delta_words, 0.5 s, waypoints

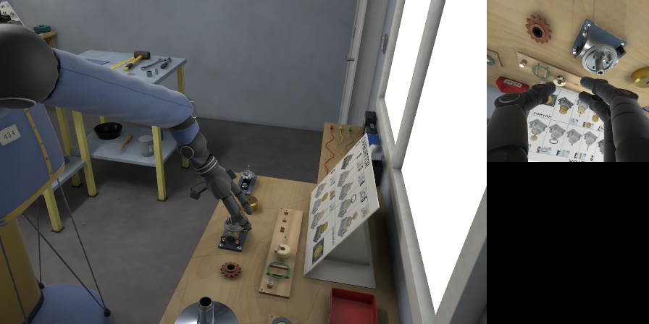R 20 686 889, 54 84 -4, -11 11 99, 43, tips 0 -34 177, 15 32 178, -15 32 178. Base. Camera 810, 1 50 87, 100 -2 0

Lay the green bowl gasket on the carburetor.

R right 22 down 4 near 21 tipnear 20 ccw 37 tipleft 9 open 1t500500500i500500500m500500500 B500500500
